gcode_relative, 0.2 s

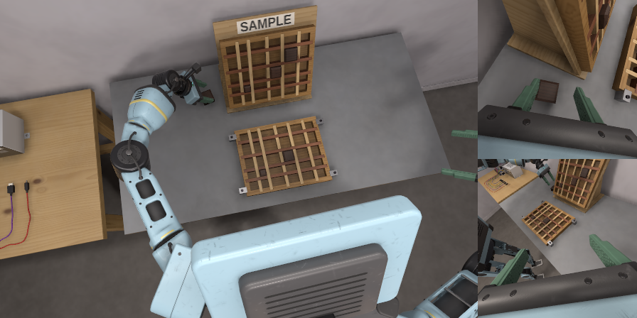R 531 -314 350, 5 81 -58, 100 -9 -3, 110. L 589 461 87, 38 -44 -82, -74 -67 1, 62. Base. Camera 159 180 1113, 21 7 -98, 32 -95 0

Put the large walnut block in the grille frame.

T2 G91 G1 X7.3 Y6.1 Z-11.2 A0.0 B0.1 C-1.0 S61.9
